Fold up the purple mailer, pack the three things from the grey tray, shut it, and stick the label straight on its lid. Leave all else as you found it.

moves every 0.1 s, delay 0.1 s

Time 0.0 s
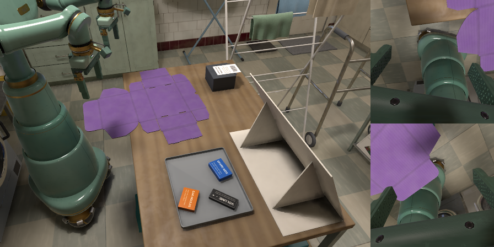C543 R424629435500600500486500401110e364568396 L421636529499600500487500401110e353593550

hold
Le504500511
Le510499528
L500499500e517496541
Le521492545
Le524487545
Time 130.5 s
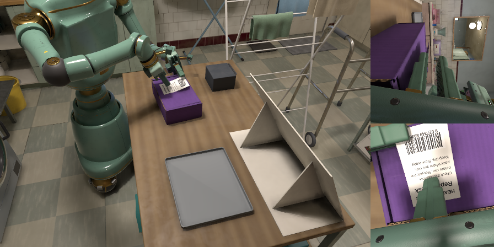C543 R484658482544589514531500405000e399614436 L500658493533505406477403487014e447677604

hold
hold
hold
R500504500
R500509500
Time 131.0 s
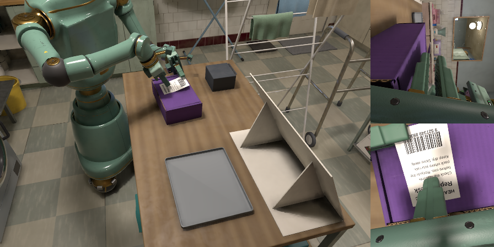C543 R484659482544589514531500405000e399614436 L500658493533505406477403487010e447677604

R499512501
R499511501
R499506501
L499500502
L497499509
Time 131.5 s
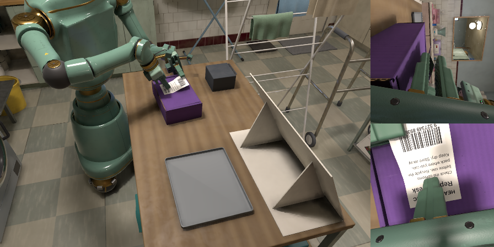C543 R484662482545588514531499405000e398616436 L500658493533505406477403487010e447677604

L494497517
L493496521
L493496519
L496497512
L498499504
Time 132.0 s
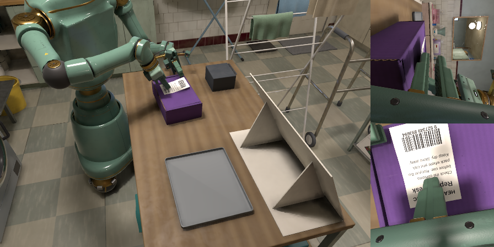C543 R484662482545588514531499405000e398616436 L497656501533505406477403487010e444678611

hold
hold
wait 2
L501499500
hold
hold
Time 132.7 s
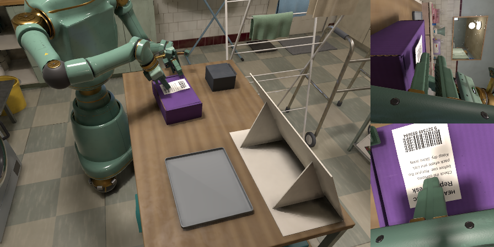C543 R484662482545588514531499405000e398616436 L497656502533505406477403487010e444678612

L500500500
hold
R499504501 L499498502
R499498500 L496484510
R500493500500500503500 L493471520
R504494498496500512500 L489470530
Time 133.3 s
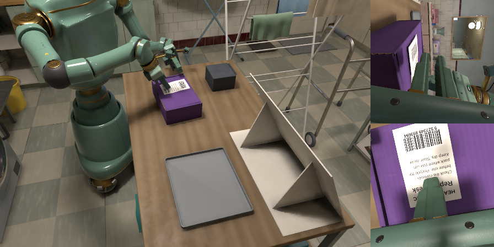C543 R484662482544589514531500405000e398616436 L496652504533505406477403487010e444678613

R506499497492500523500 L487477534
R508503497490500529500 L492487524
R508503496490500528500
R504506497493500518500
R501509499497500507500
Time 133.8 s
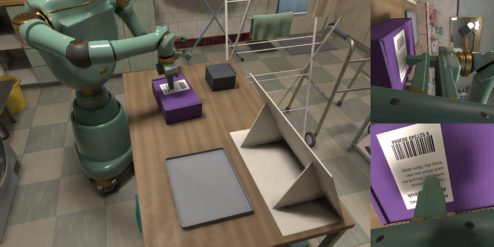C543 R488663480504600501531500405000e418606455 L493644515533505406478403487010e443676622

R499507500
R499505500 L499500500
R499500500
R498495502
R495494511
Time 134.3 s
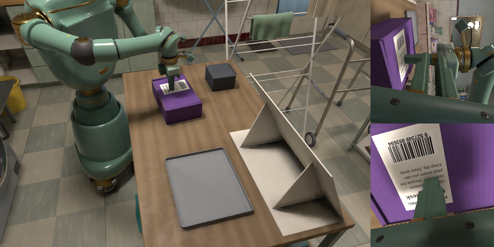C543 R488663480502600501531500405000e418606456 L493644515533505406477403487010e443676622

R492496520
R494504517
R498510507
R499509500
R499505499
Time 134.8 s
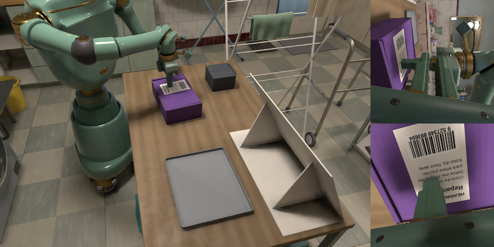C543 R486663486503600501531500405000e418606456 L492644515533504406477403487010e443676622

R499500499
R503495500
R518493506
R532495512
R525504511
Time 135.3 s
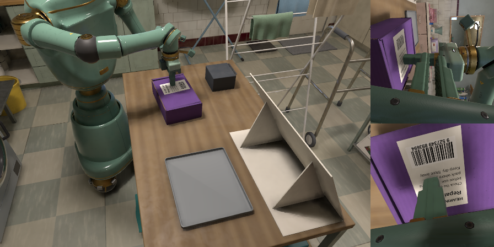C543 R490661487502600501531500405000e420605459 L492644515533505406477403487010e443676622

R510510505
R501508499
R499505499
R499500499 L501501500501500500500
R500495497
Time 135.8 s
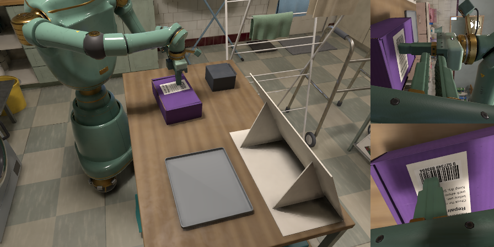C543 R495663490503600501531500405000e425607468 L492644515533505406477403487010e443676622

R504494487
R506496480
R505505484
R502511493
R500508500
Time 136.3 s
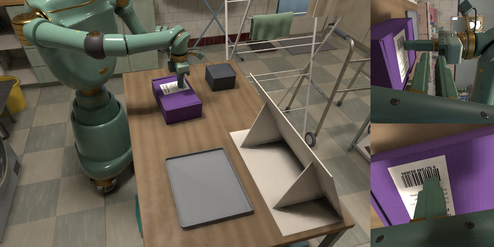C543 R497663483502600501531500405000e425607468 L493644515533505406477404487010e443676622

hold
hold
hold
hold
R499496500 L500499500500500500540
R497487499500500501540
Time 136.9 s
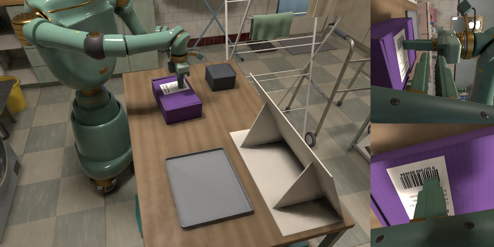C543 R497663483503600501531500405000e425607468 L492644515533505406477404487011e443676622

R487478494500500500540 L500499500
R473475488500500500540
R465474483500500500516
R465475482
R466475483
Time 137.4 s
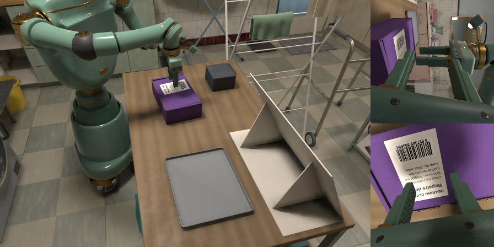C543 R488653479503600500531499405050e418601456 L492644515533505406477404487050e443676622

R465476484
R465476484
R467477484
R479485490
R491494497
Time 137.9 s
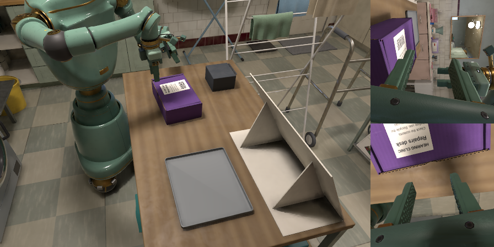C543 R471641471504600500531499405050e404593441 L492644515533505406477404487050e443676622

hold
hold
hold
hold
hold
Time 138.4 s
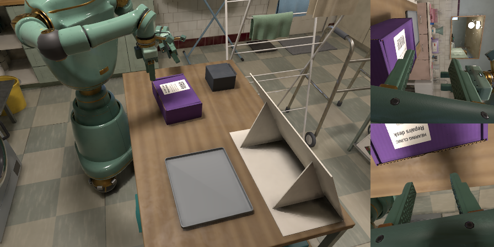C543 R469639470503600501531500405050e402592440 L492644515533505406477404487050e443676622

hold
hold
hold
hold
hold
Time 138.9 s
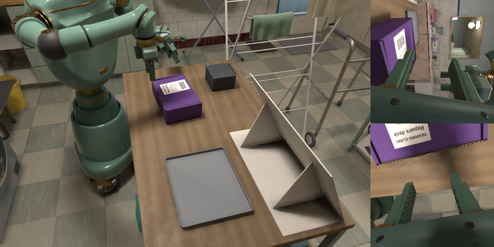C543 R469639470503600501531500405050e402592440 L492644515533505406477404487050e443676622

hold
hold
hold
hold
hold
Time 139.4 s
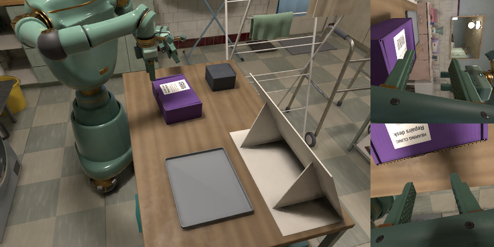C543 R469639470503600501531500405050e402592440 L493644515533505406477404487050e443676622

done
